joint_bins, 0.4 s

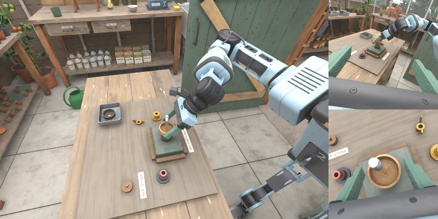R joints -6 102 37 130 -120 71 77, 495 -415 120, 60 -21 -77, -36 -93 -2, 72. L joints 68 29 -7 131 -81 69 -12, 413 92 293, 15 -99 -7, -99 -15 0, 110. Torso joints 379. Base. Camera 677 -74 604, -31 -63 -71, -90 44 1

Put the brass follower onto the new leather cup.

153 103 134 143 140 159 111 166 128 128 128 128 128 128 128 255 128 128 128 128
